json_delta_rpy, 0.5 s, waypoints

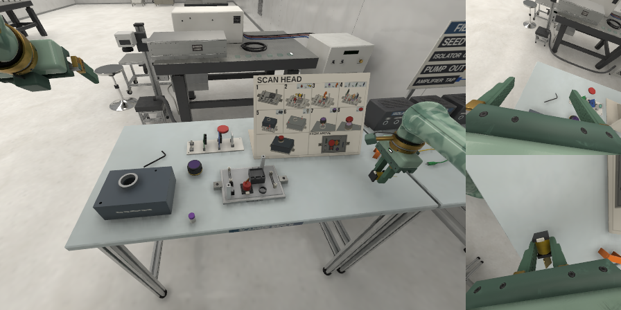R 574 -430 60, 0 -1 -100, 100 5 0, 25. L 537 405 356, 72 27 -64, 35 -94 -1, 110. Base. Camera 144 5 531, 72 5 -69, 7 -100 0

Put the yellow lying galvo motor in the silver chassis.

{"right": {"position": {"x": -0.3, "y": 100.9, "z": 24.0}, "rotation": {"roll": 0.8, "pitch": 0.1, "yaw": 49.2}, "grip": 0.00}, "left": {"position": {"x": -0.3, "y": 0.2, "z": 0.4}, "rotation": {"roll": 0.0, "pitch": -0.2, "yaw": 0.0}}}
